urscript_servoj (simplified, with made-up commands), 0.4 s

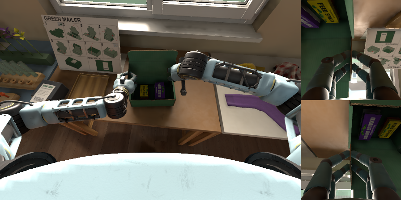R joints 62 45 -77 122 38 -83 -20, 494 -120 954, 55 3 -84, -7 100 -1, 0, tips 19 -8 130, 19 6 129, -19 7 129, -19 -7 129. L joints 47 46 -85 128 -14 -78 -4, 488 103 943, 89 -6 -45, 7 100 1, 0, tips 18 8 131, 19 -6 131, -19 -7 130, -19 7 130. Torso joints 731. Base. Head 0 62. Camera 117 0 1412, 47 0 -88, 0 -100 0
right: servoj([1.0853, 0.7882, -1.3367, 2.1326, 0.6697, -1.4553, -0.3473])
right: rq_move(255)
right: set_thumb([0.019, -0.008, 0.130])
right: set_index([0.019, 0.006, 0.129])
right: set_middle([-0.019, 0.007, 0.129])
right: set_ring([-0.019, -0.007, 0.129])
left: servoj([0.8121, 0.7999, -1.4916, 2.2328, -0.2414, -1.3628, -0.0657])
left: rq_move(255)
left: set_thumb([0.018, 0.008, 0.131])
left: set_index([0.019, -0.006, 0.131])
left: set_middle([-0.019, -0.007, 0.130])
left: set_ring([-0.019, 0.007, 0.130])
set_torso([0.731])
set_base([0.000, 0.000, 0.0000])
set_head([0.0017, 1.0821])

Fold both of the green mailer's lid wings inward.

right: servoj([0.9563, 0.7817, -1.4810, 2.2431, 0.1848, -1.4885, -0.0320])
right: set_thumb([0.019, -0.001, 0.127])
right: set_index([0.019, -0.005, 0.124])
right: set_middle([-0.019, -0.003, 0.124])
right: set_ring([-0.019, 0.005, 0.123])
left: servoj([0.6933, 0.6494, -1.6368, 2.0601, -0.7033, -1.5337, 0.1805])
left: set_thumb([0.018, -0.003, 0.126])
left: set_index([0.019, 0.011, 0.122])
left: set_middle([-0.019, 0.005, 0.124])
left: set_ring([-0.019, -0.007, 0.123])
set_base([0.000, 0.000, 0.0003])
set_head([-0.0004, 1.0808])
